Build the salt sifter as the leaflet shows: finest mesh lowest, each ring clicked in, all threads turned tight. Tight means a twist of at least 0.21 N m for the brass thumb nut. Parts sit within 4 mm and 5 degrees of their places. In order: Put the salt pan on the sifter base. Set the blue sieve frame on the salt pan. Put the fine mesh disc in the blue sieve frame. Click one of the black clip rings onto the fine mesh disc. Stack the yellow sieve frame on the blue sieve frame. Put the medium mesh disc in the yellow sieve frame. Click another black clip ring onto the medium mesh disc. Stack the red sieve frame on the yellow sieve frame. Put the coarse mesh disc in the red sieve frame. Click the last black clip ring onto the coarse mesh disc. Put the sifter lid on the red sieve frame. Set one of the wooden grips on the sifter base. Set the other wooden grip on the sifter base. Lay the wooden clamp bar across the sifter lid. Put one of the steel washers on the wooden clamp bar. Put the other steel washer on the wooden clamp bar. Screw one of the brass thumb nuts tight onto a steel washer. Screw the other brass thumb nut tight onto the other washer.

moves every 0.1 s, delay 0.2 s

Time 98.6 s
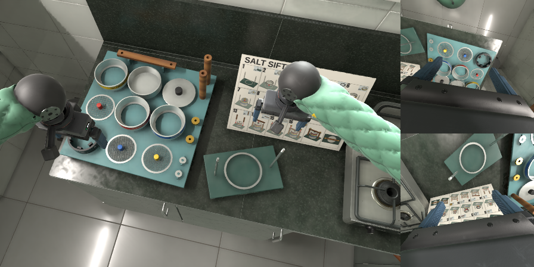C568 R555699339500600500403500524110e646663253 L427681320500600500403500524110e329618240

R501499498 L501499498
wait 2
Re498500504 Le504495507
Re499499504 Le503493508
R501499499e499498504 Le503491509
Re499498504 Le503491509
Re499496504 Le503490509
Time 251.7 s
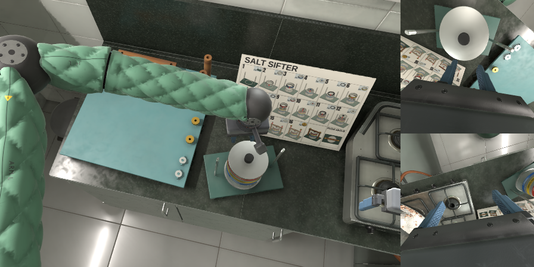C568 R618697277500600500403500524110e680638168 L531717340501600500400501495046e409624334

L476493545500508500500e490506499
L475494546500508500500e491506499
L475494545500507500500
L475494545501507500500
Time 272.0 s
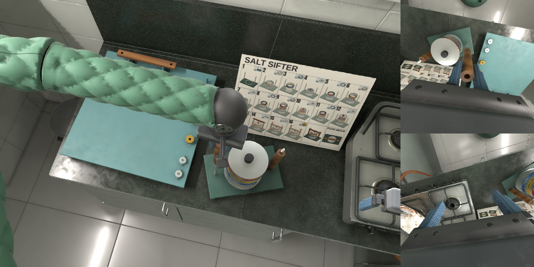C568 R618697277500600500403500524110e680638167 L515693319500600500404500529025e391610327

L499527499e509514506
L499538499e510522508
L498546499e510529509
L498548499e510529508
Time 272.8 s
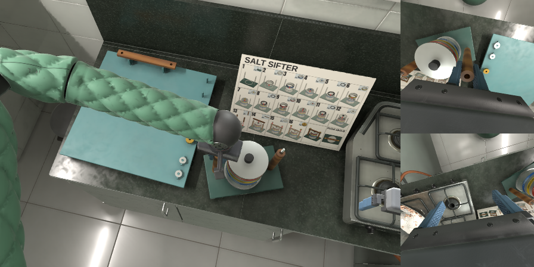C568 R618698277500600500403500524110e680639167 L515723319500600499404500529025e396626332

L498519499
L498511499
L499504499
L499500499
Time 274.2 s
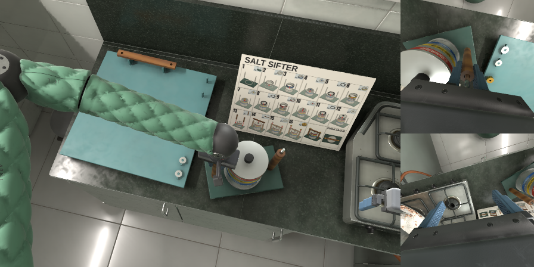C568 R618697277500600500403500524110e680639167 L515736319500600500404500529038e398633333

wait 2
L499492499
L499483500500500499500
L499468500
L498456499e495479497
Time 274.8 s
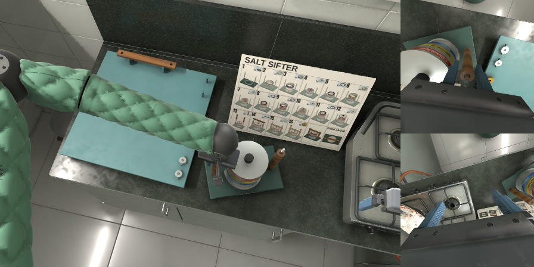C568 R618697277500600500403500524110e680639167 L515734319500600500404500529038e397631332

L496453501e496476496
L494456507500501500508e493479495
L485469520500505500500e485487493
L478484532500511500500
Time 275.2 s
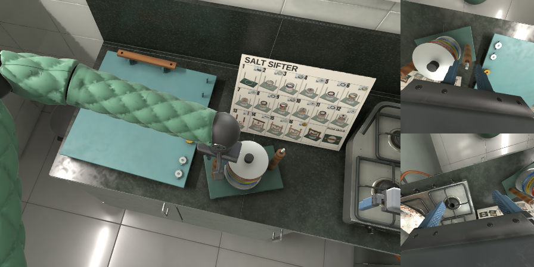C568 R618697277500600500403500524110e680638167 L514716320501600500404501530038e393621330

L472497540500515500500
L470506543500517500500
L469510545500519500500e481512495
L470510544501519500500e486510496
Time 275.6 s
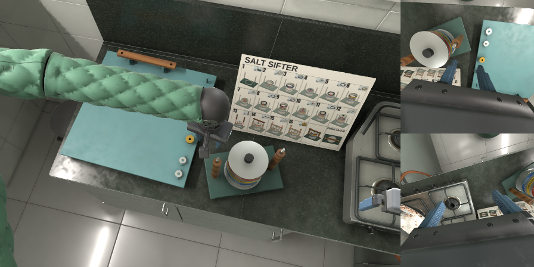C568 R618697277500600500403500524110e680639168 L505711335501600500411501546046e381622326

L471509543501519501500e488511497
L470509544501519501500e488512497
L470510543501518500500e492512498
L469510544500518500500e492511498
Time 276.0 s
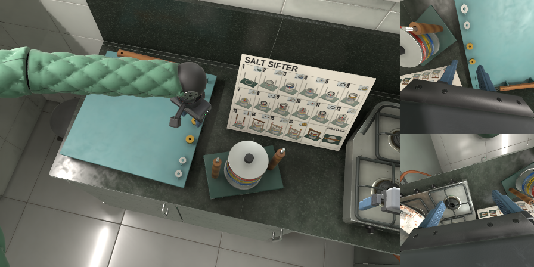C568 R618697277500600500403500524110e680639167 L492715354500600499428501569046e373625324

L469510544500519500500e497511500
L470510544501519500500
L470510544501519500500
L470509544501519500500
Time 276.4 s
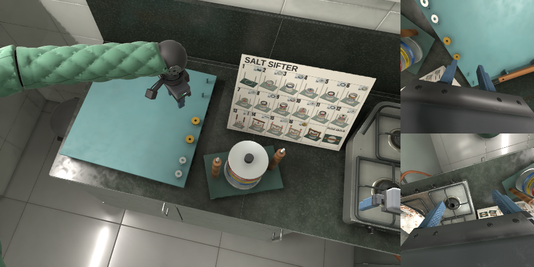C568 R618697277500600500403500524110e680639167 L480720374501600499450501586046e369629322

L470509543501518500500e506512504
L470510543501518500500e510511506
L470509544501519500500e512513507
L470509545501519500500e513516507
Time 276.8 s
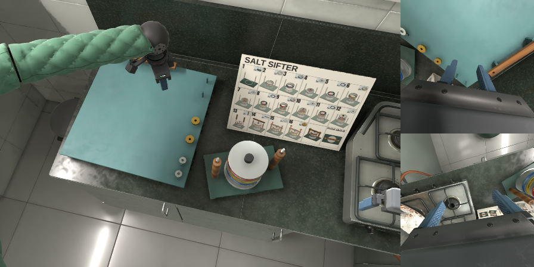C568 R618697277500600500403500524110e680639167 L467725393500600499475501597046e368634322

L470510544501519500500e516515508
L470510543501519500500
L471510543501518500500
L472513541501517500500
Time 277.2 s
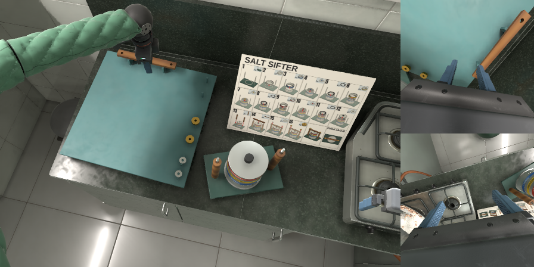C568 R618698277500600500403500524110e680639167 L454730413500600499504501600046e371639324

L477517533501513500500
L483520523501507500500e525520510
L492517512501503500500e522514508
L497512504
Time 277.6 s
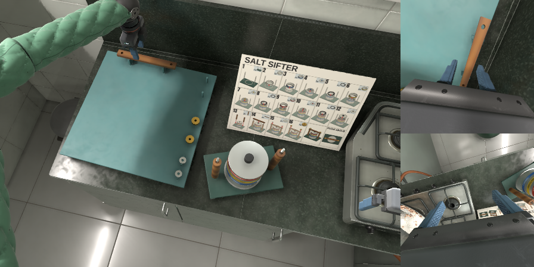C568 R618697277500600500403500524110e680639167 L444737429501600499526501597046e378646327

L499505500
hold
hold
hold
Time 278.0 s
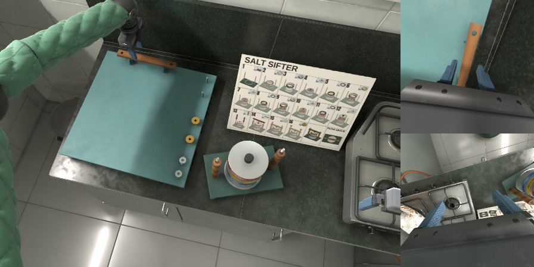C568 R618698277500600500403500524110e680638166 L443742432500600500527500596046e379648327

hold
hold
L499499499
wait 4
L499499499
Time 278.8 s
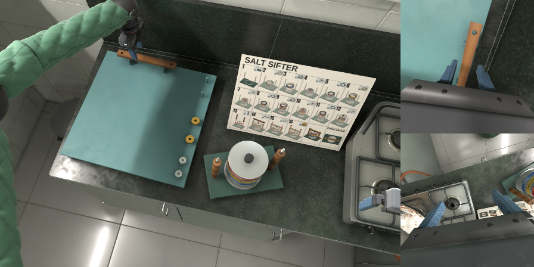C568 R618697277500600500403500524110e680638167 L443742432500600500527500596046e379648327

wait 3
L499504498
L498509498
L498516498500500501500
L499518499
L499515499
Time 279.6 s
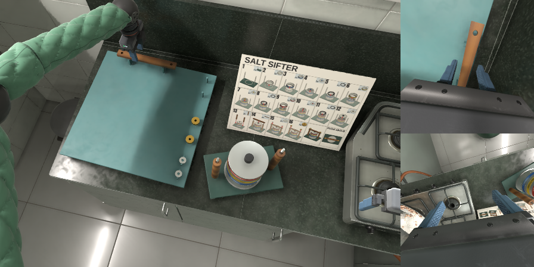C568 R618697277500600500403500524110e680638167 L443746431500600500527500596046e380650328

L498509499
L499504499
L499500499
hold
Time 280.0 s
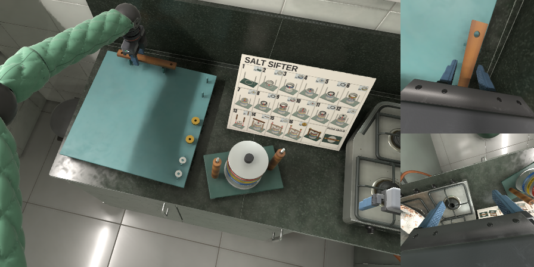C568 R618698277500600500403500524110e680638167 L443752431499600500527501596046e381653328

L498498499501500500460
L499498499501500500460
L499498499500500500460
L499499499
